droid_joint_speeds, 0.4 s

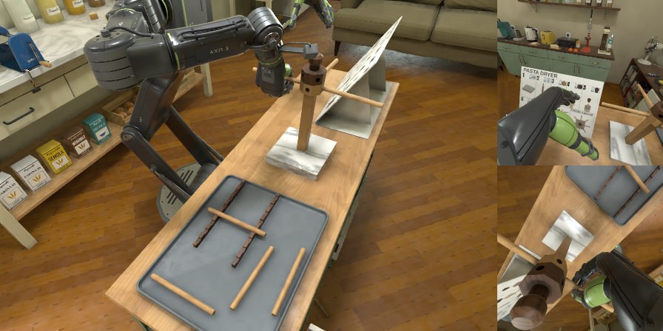R joints 101 66 -97 108 114 -71 142, 453 -195 1074, 17 89 -42, -13 -41 -90, 8, tips 14 31 125, 24 53 126, 6 54 126, -10 43 57, -22 41 52. L joints -44 141 53 130 54 -46 143, 465 53 1141, 21 -62 -76, -95 -31 -1, 96, tips 15 12 123, 21 -106 124, 4 -106 125, -13 -107 122, -28 -104 102. Torso joints 458. Base. Camera 589 -935 1486, -24 67 -70, 95 30 -3

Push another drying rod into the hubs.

[0.00, 0.00, 0.00, 0.00, 0.00, 0.00, 0.00, 0.86, -0.004, -0.032, 0.006, 0.002, 0.019, 0.004, 0.000, 0.019, 0.006, 0.000, 0.000, 0.000, 0.000, 0.000, 0.000, 0.00, 0.00, 0.00, 0.00, 0.00, 0.00, 0.00, 0.00, 0.000, 0.000, 0.000, 0.000, 0.000, 0.000, 0.000, 0.000, 0.000, 0.000, 0.000, 0.000, 0.000, 0.000, 0.000, 0.000, 0.000, 0.000, 0.000]
